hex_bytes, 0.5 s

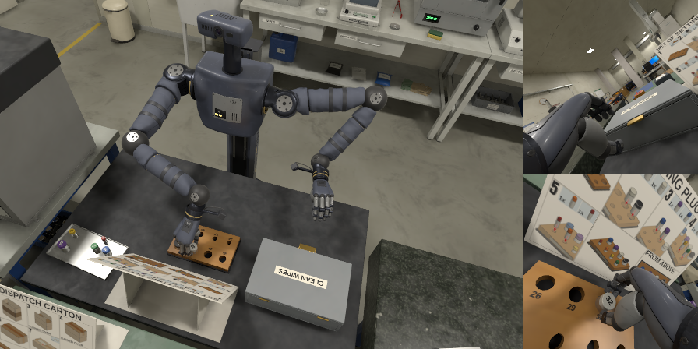R -188 1153 582, 1 100 -1, -45 0 -89, 30, tips 14 22 125, 25 67 126, 5 65 126, -10 43 56, -22 42 51. L 266 1047 672, -5 70 -72, 4 72 69, 50, tips 15 -15 124, 21 -79 126, 4 -79 125, -12 -80 122, -27 -82 110. Base. Camera 2005, 5 77 63, 100 -6 0

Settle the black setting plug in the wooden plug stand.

8008008008008008008FC7FF7E68007F48528008068637FF8037DC84F7FC7E985C8008008008008008007C1800800800800800800800800800800800800800800800800800800
